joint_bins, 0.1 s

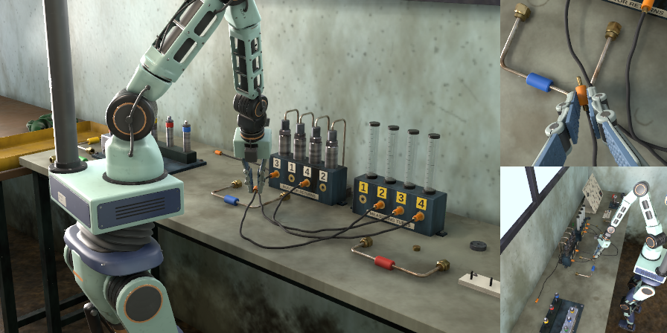R joints 32 32 36 136 -17 1 -33, 433 89 81, 27 29 -92, 74 -67 0, 13. Torso joints 431. Base. Camera -597 -1366 700, 54 78 -30, 82 -57 1

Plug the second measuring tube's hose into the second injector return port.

122 128 119 124 134 126 134 0 128 128 128 128
